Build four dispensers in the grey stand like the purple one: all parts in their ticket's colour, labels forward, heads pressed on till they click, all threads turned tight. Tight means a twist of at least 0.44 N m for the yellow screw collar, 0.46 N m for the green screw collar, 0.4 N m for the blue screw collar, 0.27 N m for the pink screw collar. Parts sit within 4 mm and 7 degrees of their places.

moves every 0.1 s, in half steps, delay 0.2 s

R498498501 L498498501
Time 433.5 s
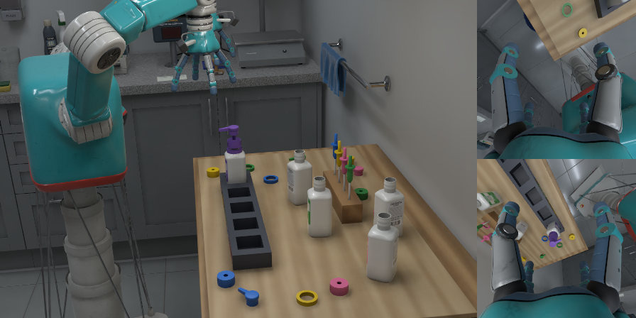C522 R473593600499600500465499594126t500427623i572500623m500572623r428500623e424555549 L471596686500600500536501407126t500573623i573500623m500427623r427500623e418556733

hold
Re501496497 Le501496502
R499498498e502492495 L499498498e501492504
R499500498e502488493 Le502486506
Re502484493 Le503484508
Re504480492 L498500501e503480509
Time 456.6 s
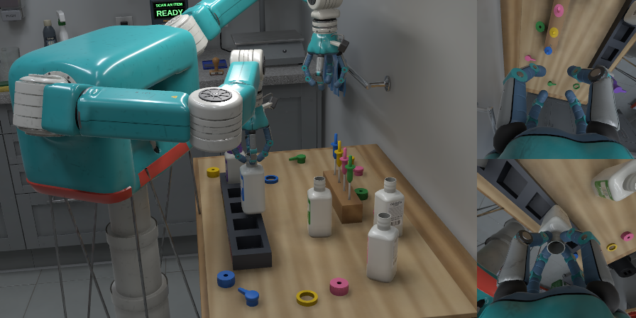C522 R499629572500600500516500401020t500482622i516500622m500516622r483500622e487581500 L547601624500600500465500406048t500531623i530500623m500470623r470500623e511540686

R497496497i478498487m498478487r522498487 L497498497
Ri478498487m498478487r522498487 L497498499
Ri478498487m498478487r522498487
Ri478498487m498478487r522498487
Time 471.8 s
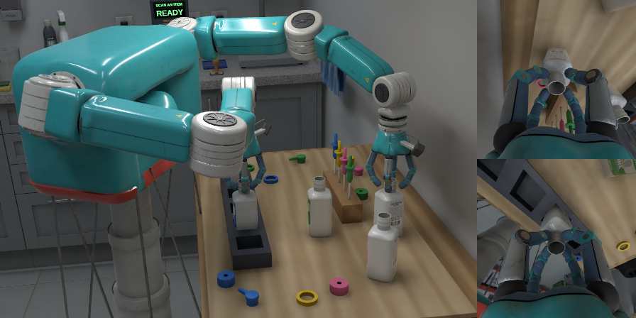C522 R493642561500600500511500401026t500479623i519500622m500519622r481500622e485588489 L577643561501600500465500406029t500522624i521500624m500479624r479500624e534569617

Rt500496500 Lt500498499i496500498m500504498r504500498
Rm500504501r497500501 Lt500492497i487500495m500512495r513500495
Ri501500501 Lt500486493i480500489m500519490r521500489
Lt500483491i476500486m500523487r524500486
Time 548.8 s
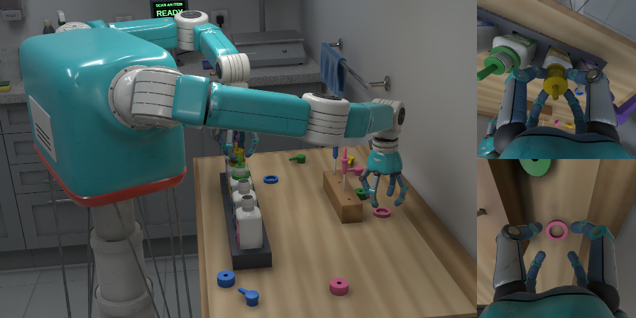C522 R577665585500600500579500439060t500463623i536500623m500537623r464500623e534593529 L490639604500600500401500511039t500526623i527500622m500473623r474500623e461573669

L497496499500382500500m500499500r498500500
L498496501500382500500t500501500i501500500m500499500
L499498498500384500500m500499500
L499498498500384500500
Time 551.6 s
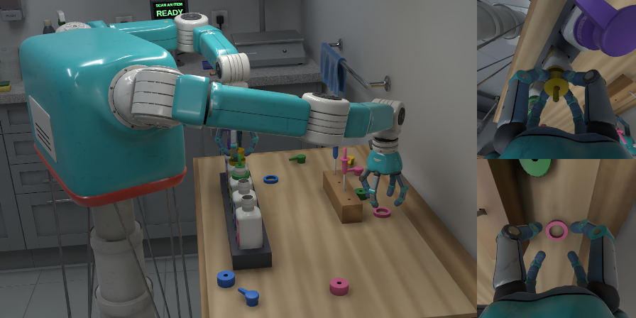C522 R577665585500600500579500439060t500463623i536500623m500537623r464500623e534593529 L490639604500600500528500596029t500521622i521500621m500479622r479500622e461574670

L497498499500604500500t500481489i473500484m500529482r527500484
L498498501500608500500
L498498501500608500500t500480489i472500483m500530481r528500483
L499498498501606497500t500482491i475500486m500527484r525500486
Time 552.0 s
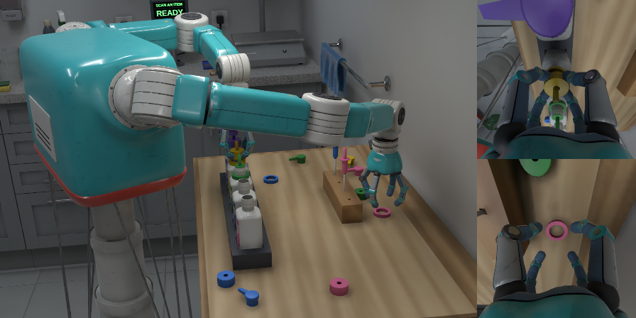C522 R577665585500600500579500439060t500463623i536500623m500537623r464500623e534593529 L490639604500600500580500560029t500521622i521500621m500479622r479500622e461574669

L499498498501608497500t500486493i479500490m500523488r520500490
L497498499500608500500
L498498501500608500500
L498498501500606500500i479500489
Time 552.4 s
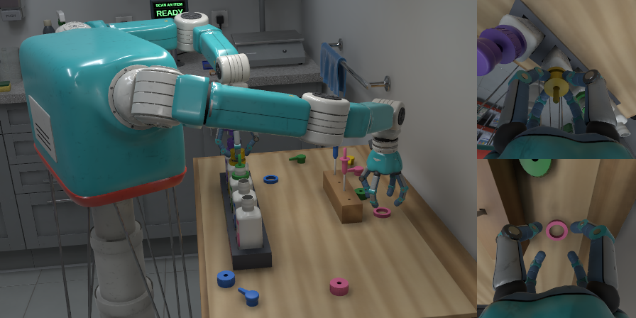C522 R577665585500600500579500439060t500463623i536500623m500537623r464500623e534593529 L490639604500600500597500475029t500521622i522500622m500479622r479500622e461574669

L498496501502606499500
L499496498501608497500t500482491i475500486m500526485r524500487
L499498498499608498500t500478487i469500480m500533478r530500481
L497498499500608500500t500477486i468500479m500533477r531500480
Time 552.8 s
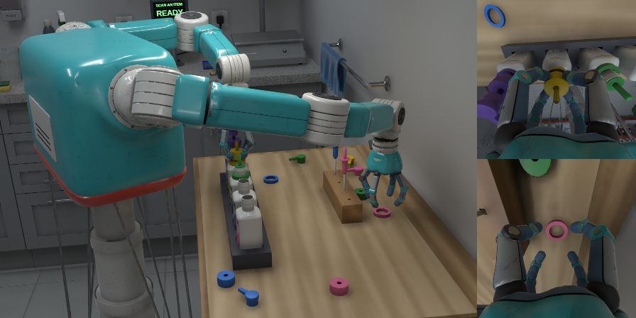C522 R577665585500600500579500439060t500463623i536500623m500537623r464500623e534593529 L490639604500600500559500419029t500521622i522500622m500479622r479500622e461573669

L498498501500608500500m500534477
L499496498502602499500
L499496498502572499500
L497496499500542500500
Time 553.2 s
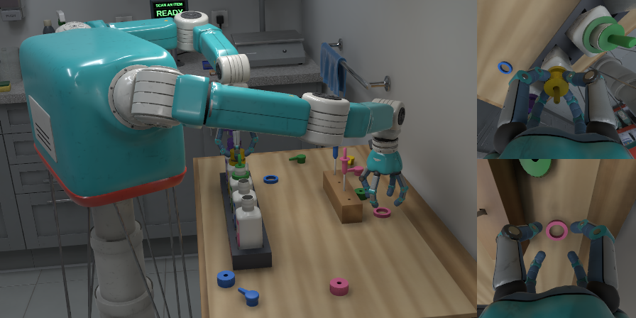C522 R577665585500600500579500439060t500463623i536500623m500537623r464500623e534593529 L490639604500600500484500401028t500521621i521500622m500479622r479500621e461573669

L498498501500532500500
L498498501500536500500
L499498498500540500500
L499496498500540500500t500476485i466500476m500535474r533500477
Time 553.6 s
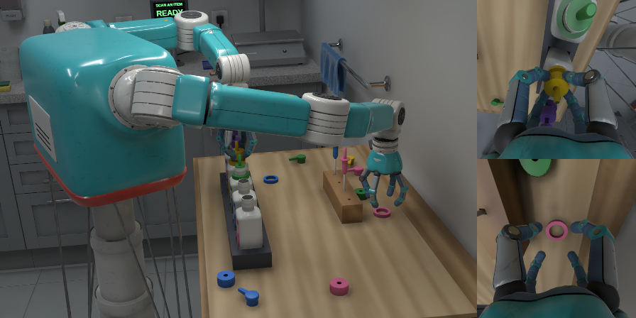C522 R577665585500600500579500439060t500463623i536500623m500537623r464500623e534593529 L490639604500600500448500415028t500521621i521500622m500479622r479500621e461573669

L498496501499540498500t500473482i463500471m500539469r537500473
L498498501499540498500t500470479i460500466m500541464r540500468
L499498498502540499500t500469477i459500464m500542462r541500465
L499496498502540499500
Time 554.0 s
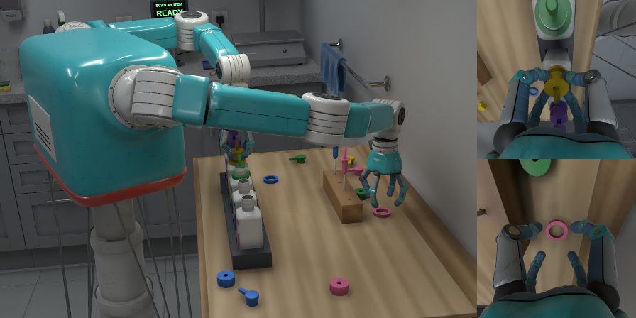C522 R577665585500600500579500439060t500463623i536500623m500537623r464500623e534593529 L490639604500600500428500431028t500521621i521500621m500479622r479500621e461573670

L499496498500542500500
L500496500500540500500
L500496500500532500500
L499498498500488500500
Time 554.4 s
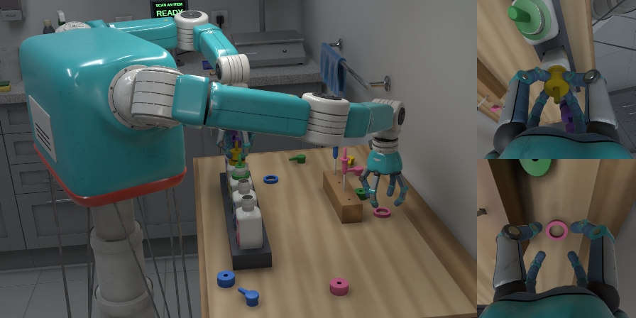C522 R577665585500600500579500439060t500463623i536500623m500537623r464500623e534593529 L490639604500600500410500457028t500520621i521500621m500479622r479500621e461573669

hold
hold
hold
hold
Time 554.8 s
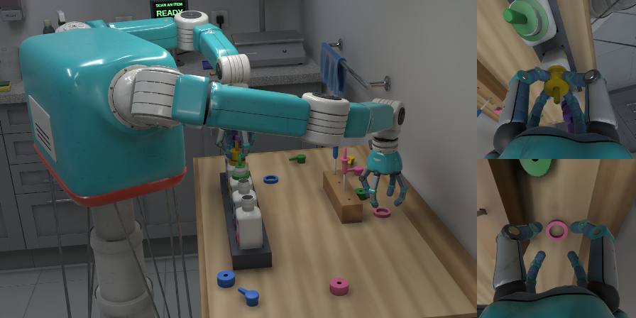C522 R577665585500600500579500439060t500463623i536500623m500537623r464500623e534593529 L490639604499600500413500451028t500520621i521500621m500479622r479500621e461573669

R498504501 L497496499500488500500t500474483i464500473m500538471r536500474
R498512501 L497496499500478500500t500481489i473500483m500529482r527500484
R498520501 L497498499500482500500t500493497i489500496m500511496r510500496
R498524501 Lt500501500i500500501m500499500r499500500
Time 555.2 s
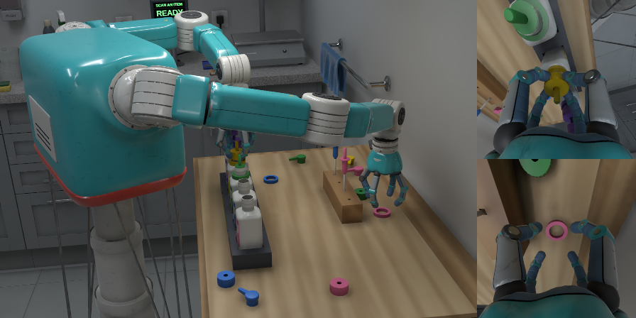C522 R577666586500600500579500439060t500463623i536500623m500537623r464500623e534594530 L490639604499600500415499447028t500520621i521500621m500479622r479500621e461573669

R498524501 Lt500502500i501500500m500498500r499500500
R499522498t500505500i496500500m500495500r504500500 L498496501t500502500i502500500m500498500r498500500
R499516498t500512500i488500500m500487500r512500500 Lt500503500i503500500m500497500r497500500
R499510498t500512500i488500500r512500500 Lt500506500i506500500m500493500r494500500
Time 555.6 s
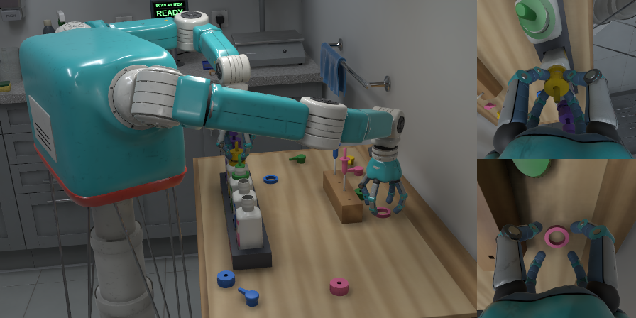C522 R577671586500600500579500439060t500463623i536500623m500537623r464500623e533597532 L490639604499600500418499442033t500523622i523500622m500477623r477500622e461573669

Rt500505499i492500498m500492498r508500498 Lt500506501i506500501m500494500r494500501
R497500499t500503500i497500500m500497500r503500500
Rt500505498i493500498m500493498r506500498 Lr497500501
Rt500512496i484500494m500484494r516500494 Li502500500
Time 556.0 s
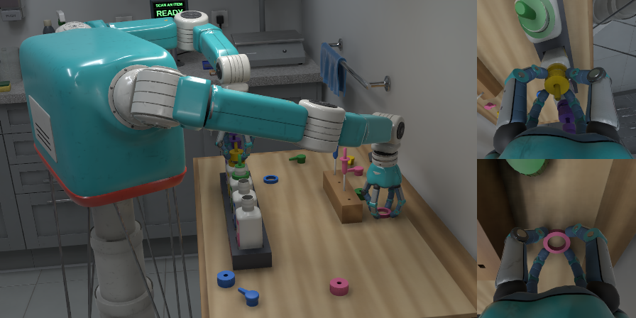C522 R577674586500600500579500439039t500474623i526500623m500526623r474500623e532597533 L490639604499600500418499442045t500530622i529500623m500471623r471500623e461573669

Rt500517492i476500488m500475488r524500488
Rt500517492i476500488m500474487r524500488 Li501500500
R498494501m500475488r523500489 L497496499
R498482501t500516493i477500489 L497484499
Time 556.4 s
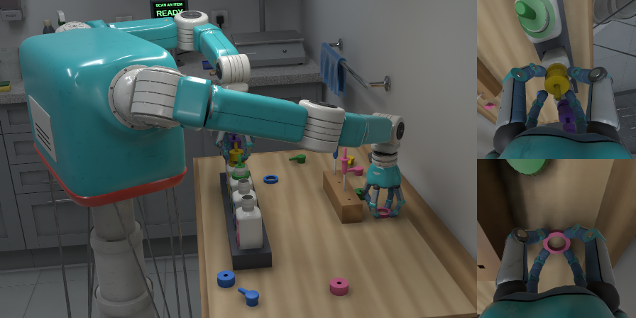C522 R577674586500600500579500439035t500476622i524500622m500525622r476500622e532598533 L490639604499600500418499442047t500530623i531500623m500470623r470500623e461573669

R498464501 L497468499
R499434498 L496444501
R499408498 L491422510
R495392498 L479414529
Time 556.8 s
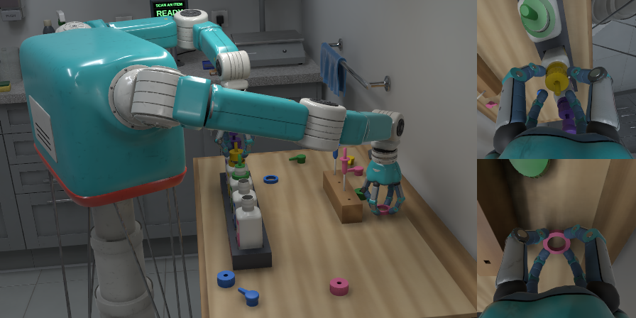C522 R577669586500600500579500439035t500476622i524500622m500525622r476500622e534594530 L490635604499600500418499442047t500530623i531500623m500470623r470500623e461569670

R486388497 L467422550
R465392491 L456438571
R444404486 L449456582502500499500
R423420481 L447472587
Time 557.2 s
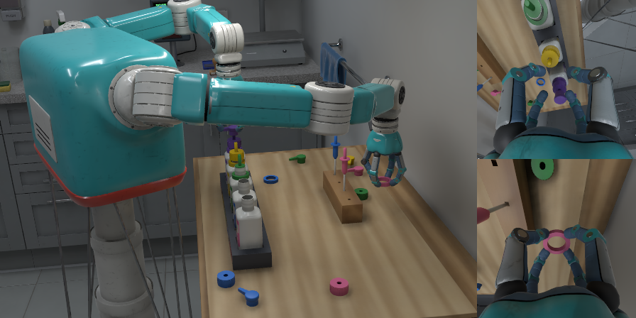C522 R576647585500600500579500439035t500476622i524500622m500525622r476500622e537582523 L485618612500600500418500442047t500530623i531500623m500470623r470500623e454560680

R408434482 L445480588
R398450488 L445488590
R394460494 L445494590
R390468502 L445498590
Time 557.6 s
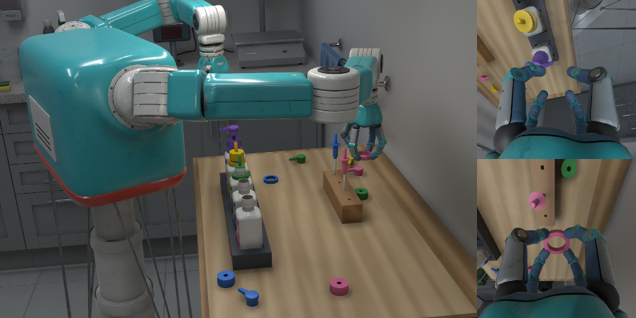C522 R559631582500600500579500438035t500476622i524500622m500525622r476500622e537574511 L474613631500600500418500442047t500530623i531500623m500470623r470500623e438558697

R388474509 L444502591500500500500e395498557
R387482518500500500500 L445504590e390496549
R388486526 L445506590
R391492533 L445510590
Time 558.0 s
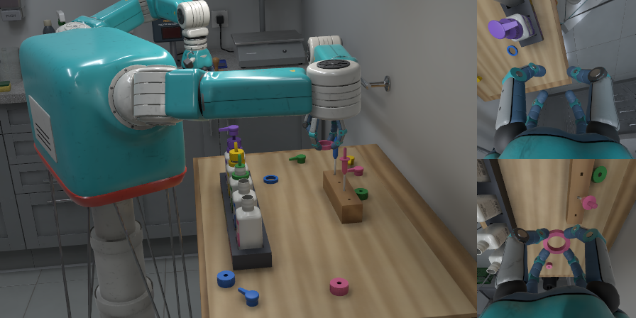C522 R535625582500600500579500438035t500476622i524500622m500525622r476500622e537571510 L463613651500600500418500442047t500530623i531500623m500470623r470500623e415558710

R397494539 L445512590
R410498539 L447512589
R428498535 L450512584
R451500524 L455514574
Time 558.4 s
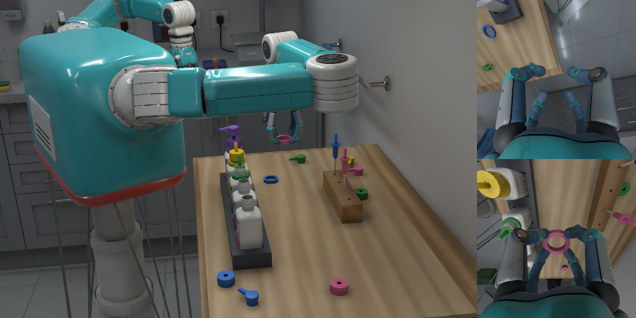C522 R513624590500600500579499439035t500476622i524500622m500525622r476500622e537572523 L451616671500600500418500442047t500530623i531500623m500470623r470500623e390559715

R469498515 L464512560
R486498507 L476506540
L485502523
L493500509
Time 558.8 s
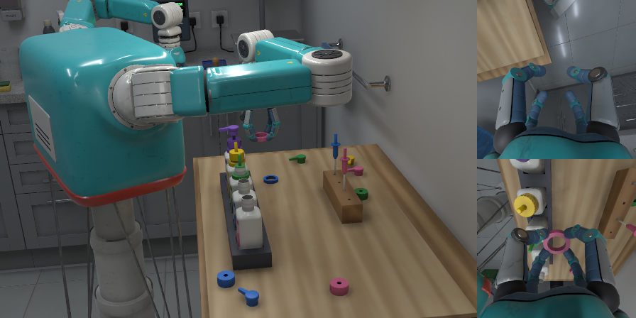C522 R503624595500600500579499438035t500476622i524500622m500525622r476500622e536572530 L442619687500600500418500442047t500530623i531500623m500470623r470500623e375558713

hold
hold
hold
L497498499 B500500494
Ri477501489r523501489 B500500484
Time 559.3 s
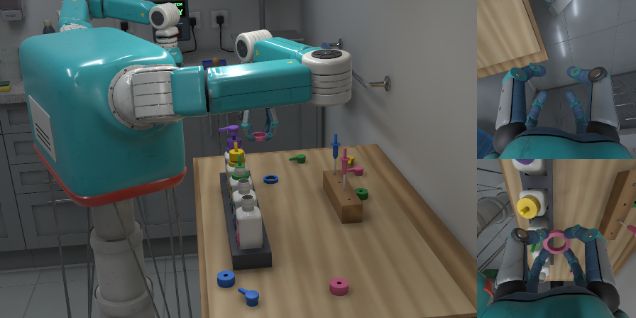C522 R503624595500600500579500438035t500476622i524500622m500525622r476500622e536572530 L441619688500600500418500442047t500530623i531500623m500470623r470500623e373557713

Ri477501489r523501489 B499500470
Ri477501489r523501489 L499496498 B499499459
Ri477501489r523501489 L501496497 B499498450
R502498499i477501489r523501489 B499497441
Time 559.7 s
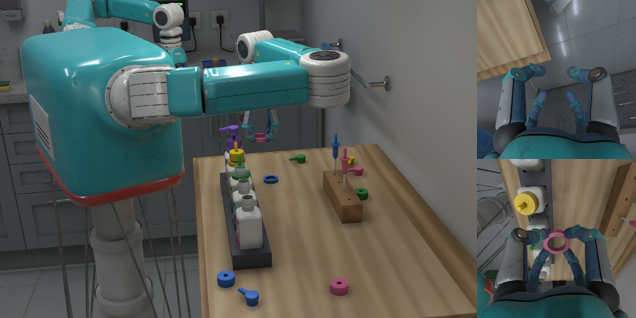C522 R504624590500600500575500434035t500476622i524500622m500525622r476500622e532572522 L447619687500600500415500447047t500530623i531500623m500470623r470500623e383557716

Ri477502489r523502489 B498495432
R499498498i477502489r523502489 L500498500 B498494426
Ri477502489r523502489 B498491423
Ri477502489r523502489 L502498499 B498489421
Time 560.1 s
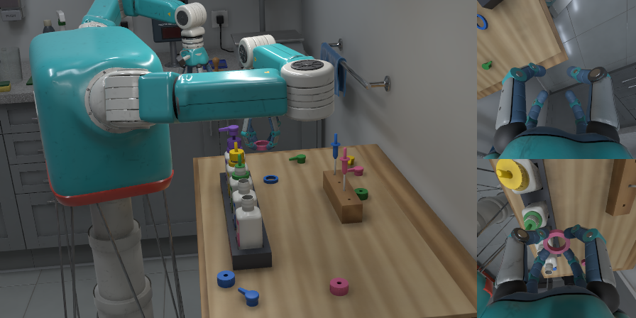C522 R504624576500600500563500422035t500476622i524500622m500525622r476500622e520572503 L465619681500600500407500462047t500530623i531500623m500470623r470500623e410558721

Ri477502489r523502489 B498487422
R499498498i477502489r523502489 B498485423
Ri477502489r523502489 B497482429
Ri477502489r523502489 B497480436
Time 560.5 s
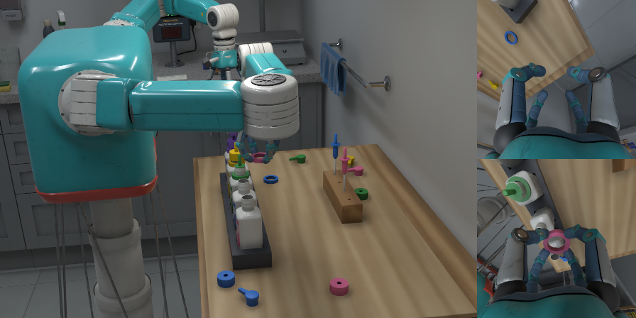C522 R502624557500600500543500410035t500476622i524500622m500525622r476500622e500572482 L489619668500600500401500485047t500530623i531500623m500470623r470500623e444558720

Ri477502489r523502489 L498498501 B497477440
Ri477502489r523502489 B498475447
Ri477502489r523502489 B499474455
Ri477502489r523502489 L498498501 B501472465
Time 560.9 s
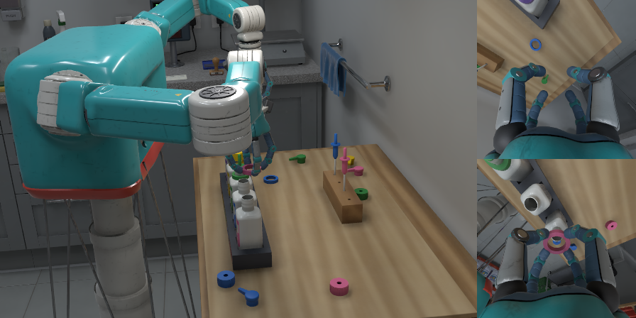C522 R497624543500600500526500403035t500476622i524500622m500525622r476500622e483572471 L503619655500600500400500503047t500530623i531500623m500470623r470500623e467558715

R501498502i477502489r523502489 B502471476
Ri477502489r523502489 L498498501
Ri477502489r523502489
Ri477502489r523502489
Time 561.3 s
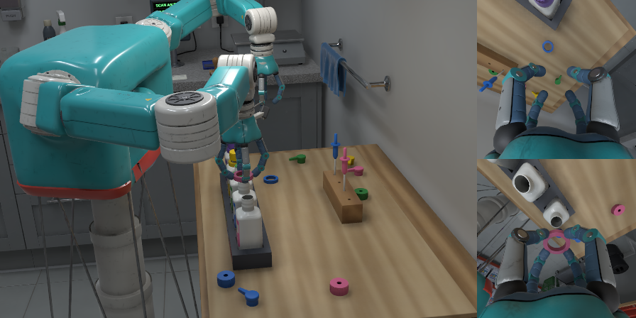C522 R494625538500600500518500402035t500476622i524500622m500525622r476500622e475572467 L509619649500600500401500511047t500530623i531500623m500470623r470500623e475558712

R496496501i477502489r523502489
Ri477502489r523502489 L498498501
Ri477502489r523502489
Ri477502489r523502489
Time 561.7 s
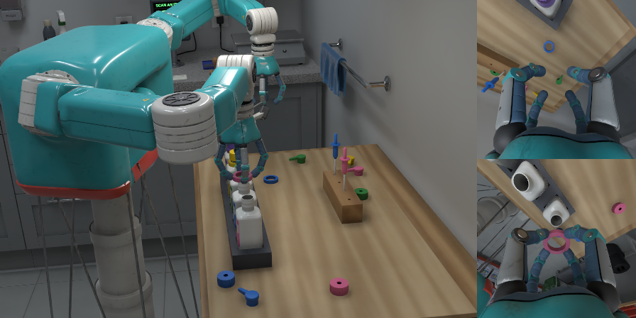C522 R493624538500600500518500402035t500476622i524500622m500525622r476500622e475572467 L509619648500600500401500511047t500530623i531500623m500470623r470500623e476558712

Ri477502489r523502489
Ri477502489r523502489
Ri477502489r523502489
Ri477502489r523502489 L500500500 B500500500
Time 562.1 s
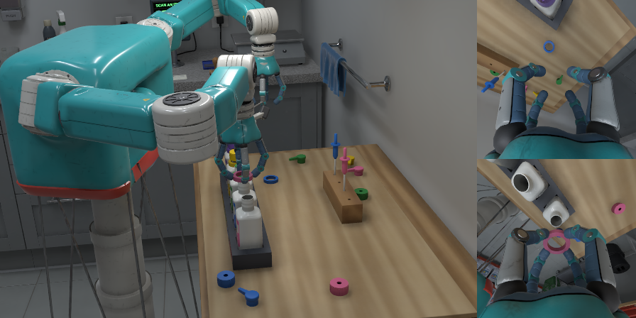C522 R493624538500600500518500402035t500476622i524500622m500525622r476500622e475572467 L509619648500600500401500511047t500530623i531500623m500470623r470500623e476558712

R499498503i477502489r523502489 L499512498
R495496504i477503489r523503489 L494526496500496500500
R501498508i477503489r523503489 L497540497500480500500
R505500507500498500500i477503489r523503489 L501554496500464500500t500506500i505500500m500494500r494500500
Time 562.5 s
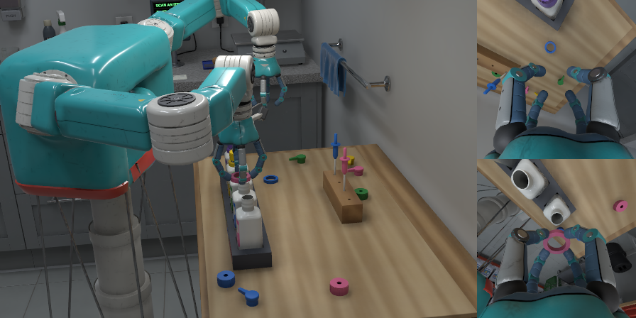C522 R492624537500600500516500401035t500476622i524500622m500525622r476500622e474572467 L509621647500600500401500512047t500530623i531500623m500470623r470500623e478559712

Ri477503489r523503489 L498568490500446500500t500507500i506500500m500493500
R493496498i477503489r523503489 L499578485499432498500r494500500
R497496497500502500500i477503489r523503489 L505584483499426498500r497500500
Ri477503489r523503489 L506586483500426500500
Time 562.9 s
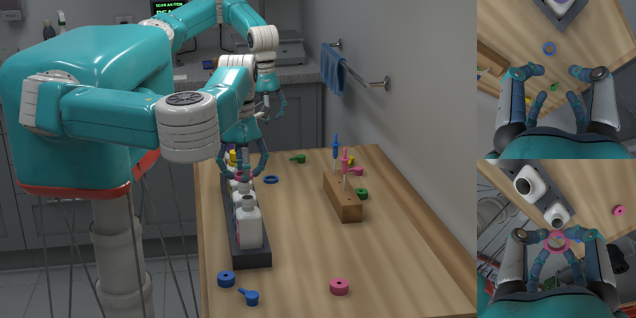C522 R493624539500600500519500402035t500476622i524500622m500525622r476500622e476572468 L509637646500600500404500473058t500536623i535500623m500464623r465500623e481566710

R499498498i477503489r523503489 L505580485498430501500
Ri477503489r523503489 L502572487497438499500
Ri477503489m499475488r523503489 L498560490500452500500e516540486
Ri477503489m499475488r523503489 L501550491500468500500e514530486
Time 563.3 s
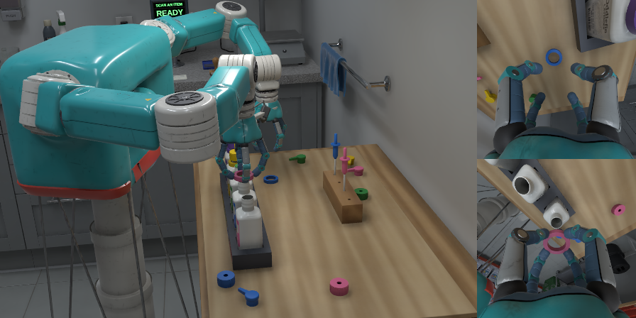C522 R494624538500600500518500402035t500476622i524500622m500525622r476500622e476572468 L511653643500600500426500433060t500537623i536500623m500463623r464500623e487578707

Ri477503489m499475488r523503489 L502536493500484500500
Ri477503489r523503489 L501522496
Ri477503489m499475488r523503489 L497510499
Ri477503489m499475488r523503489 L498500501
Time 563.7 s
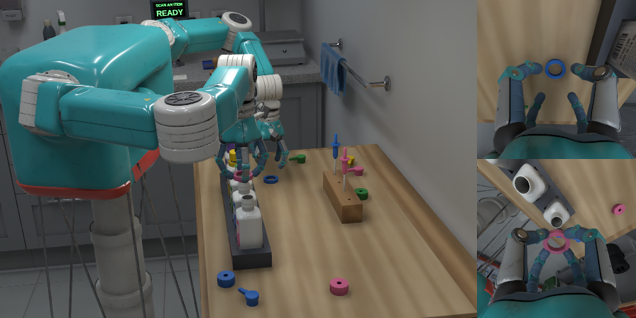C522 R494624538500600500518500402035t500476622i524500622m500525622r476500622e476572468 L511664641499600500441499419060t500537623i537500623m500463623r463500623e489583705

Ri477503489m499475488r523503490
Ri477503489m499475488r523503490 L500496500
Ri477503489m499475488r523503489
Ri477503489m499475488r523503489
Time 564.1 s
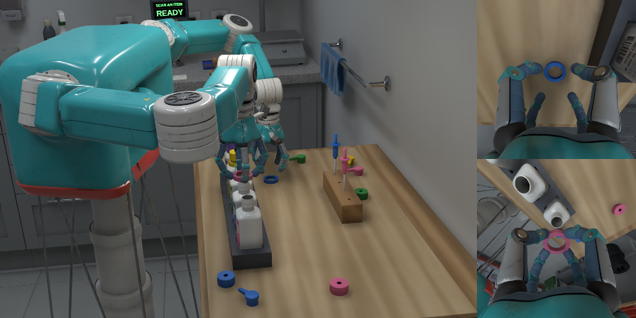C522 R494624538500600500518500402035t500476622i524500622m500525622r476500622e476572468 L511664641499600500441500420060t500537623i537500623m500463623r463500623e489583705

R498504501i477503489m499475488r523503489
R501514504i477503489m499475488r523503489
R505526507i477503489m499475488r523503489
R507534508i477503489m499475488r523503489
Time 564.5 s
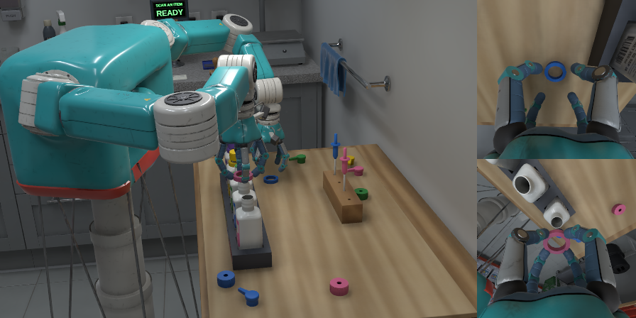C522 R494625538500600500518500402035t500476622i524500622m500525622r476500622e476573468 L511664641500600500441500420060t500537623i537500623m500463623r463500623e489583705

R505538509i477503489m499475488r523503489
R503540508i477503489m499475488r523503489
R501532504i477503489m499475488r523503489
R501520502i477503489m499475488r523503489
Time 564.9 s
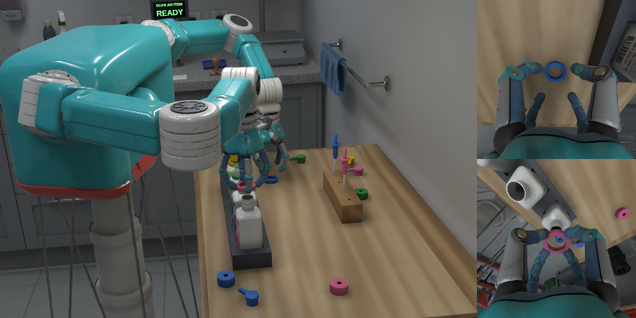C522 R495633540500600500518500402035t500476622i524500622m500525622r476500622e477578470 L511664641500600500441500420060t500537623i537500623m500463623r463500623e489583705

R500510500i477504489m499475488r523504489
Ri477504489m499475488r523504489
Ri477504489m499475488r523504489
Ri477504489m499475488r523504489
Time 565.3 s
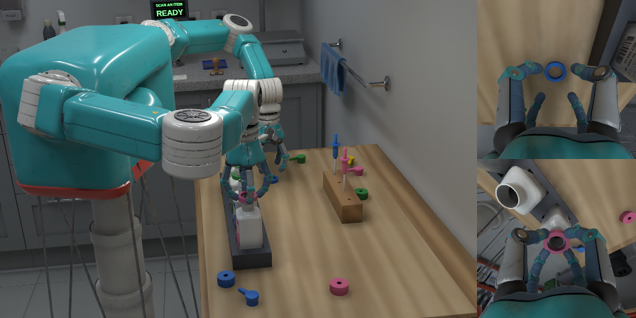C522 R495638540500600500518500402035t500476622i524500622m500525622r476500622e477580470 L511664641500600500441500420060t500537623i537500623m500463623r463500623e489583705

Rt500515493i477504489m499475488r523504489
R498502501i477504489m499475487r523504488 L500502500
R498508501i477504489m499475487r523504488 L500510500
R498516501i477504489m499475487r523504488 L500518500
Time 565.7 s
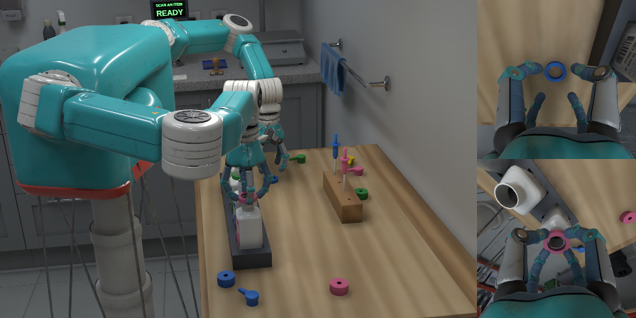C522 R495638540500600500518500402035t500476622i524500622m500525622r476500622e477581470 L511664641500600500441500420060t500537623i537500623m500463623r463500623e489583705

R498522501t500515494i478502490m499476489r522502490 L500524500
R498522501t500507497i489502496m500488495r511502496 L500526500
R500514500t500499500i500500501m500500501r500500501 L500526500i499500500r501500500
R500506500t500498500i501500500m500502500r499500500 L498520501t500492500i491500500m500509500r509500500
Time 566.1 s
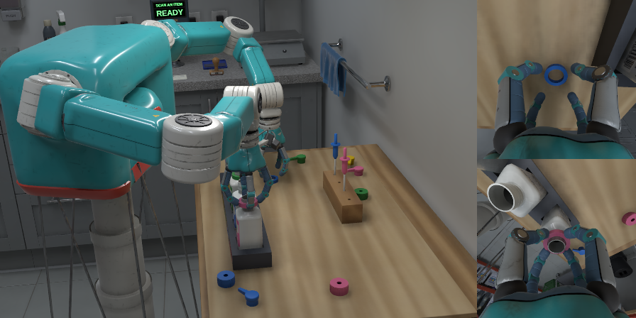C522 R495642541500600500518500402035t500476623i524500622m500524622r476500622e477583471 L511669641499600500441499420060t500537623i537500623m500463623r463500623e490587704

R498502501t500497500i503500500m500503500r498500500 L498514501t500489500i488500500m500511500r512500500
Rt500497500i503500499m500503499r497500499 L498506501t500489500i489500500m500511500r511500500
Rt500494500i507500500m500506500r493500500 Lt500498500i496500499m500504500r505500499
Rt500494500 Lt500493498i488500496m500512497r514500496
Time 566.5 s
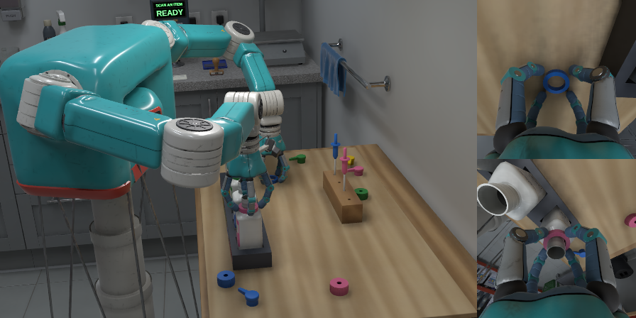C522 R495644541500600500518500402041t500473623i527500623m500527623r474500623e476584471 L512673641499600500441500420045t500529623i529500623m500470623r471500623e490589703

Lt500487494i480500491m500520491r523500490
Lt500483493i476500489m500524489r526500488
Rm500502500 Lm500522489
Rm500501500r499500500 Lm500521490
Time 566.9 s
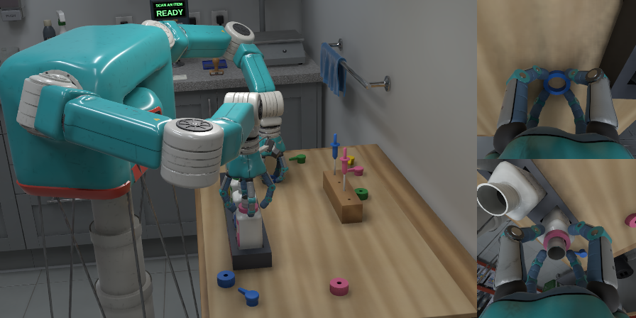C522 R495644541500600500518500402052t500467623i533500623m500532623r468500623e476584471 L512673641499600500440500420036t500525622i524500622m500476622r475500623e490589703

Lt500486494
hold
hold
R498488501 L500490500
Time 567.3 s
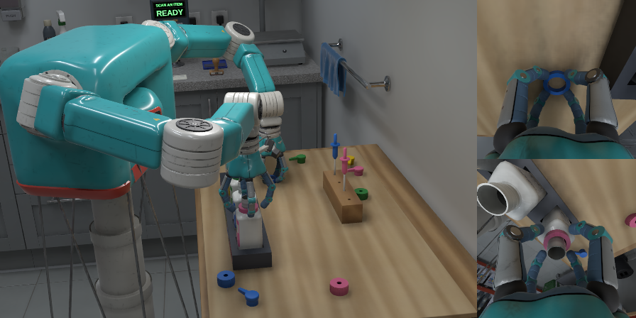C522 R495644541500600500518500402053t500467623i533500623m500533623r467500623e476584471 L512673641500600500440500420035t500525622i524500622m500476622r475500622e490589703

R498476501 L499476498
R496454495 L500450494
R495430487 L500426487
R491416469 L502410471
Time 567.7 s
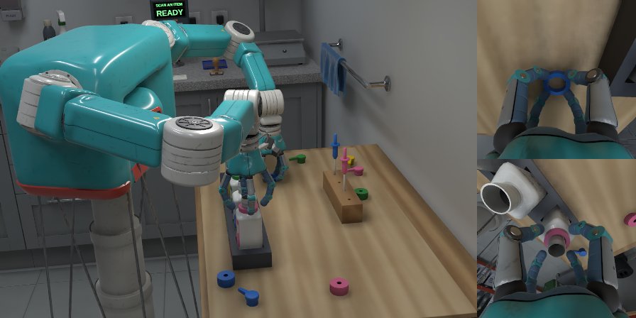C522 R495641540500600500518500402053t500467623i533500623m500533623r467500623e476581470 L512670641499600500440500420035t500525622i524500622m500476622r475500622e490586704

R487416447 L504404458
R483430425 L504408441
R479448412 L504416428
R478464404 L502424418e552478438
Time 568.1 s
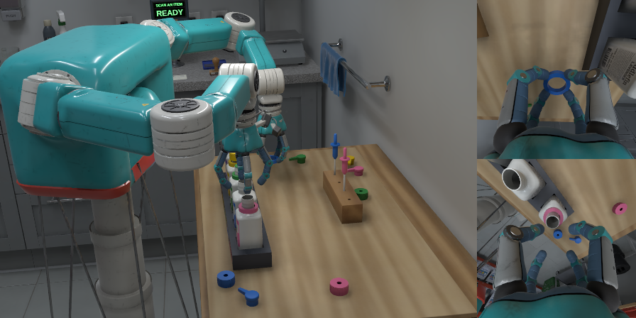C522 R494624532500600500518500402053t500467623i533500623m500533623r467500623e470571461 L513651634500600500441500420035t500525622i524500622m500476622r475500622e494579700

R476476400 L500434413
R477484396 L494442407
R477492396 L488450402
R478500397 L483456400
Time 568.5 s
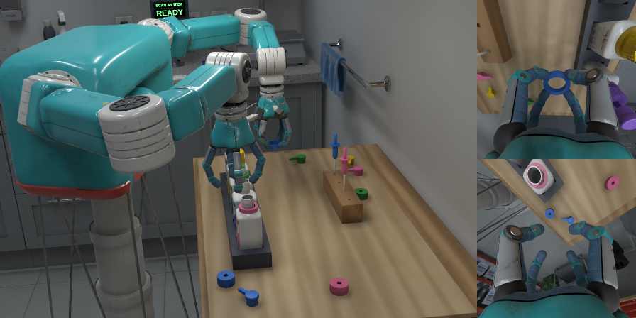C522 R489618511500600500518500402053t500467623i533500623m500533623r467500623e452567445 L513636616500600500441500420035t500525622i524500622m500476622r475500622e505575685

R476504398 L476464400
R479506408 L470470400
R483508423 L464474400
R487506445e452484490 L456478403
